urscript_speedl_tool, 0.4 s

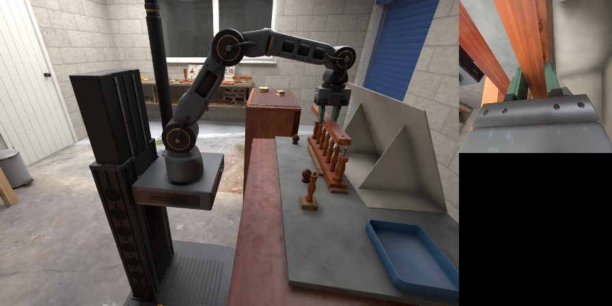R 336 216 703, 1 100 0, 99 -1 -16, 32. Base. Camera 398, 0 44 90, 100 0 0

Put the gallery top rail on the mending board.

speedl(in_tool([0.003, -0.214, 0.013, 0.00, 0.00, 0.00]), a=5)
rq_move(254)
set_base([0.000, 0.000, 0.000])
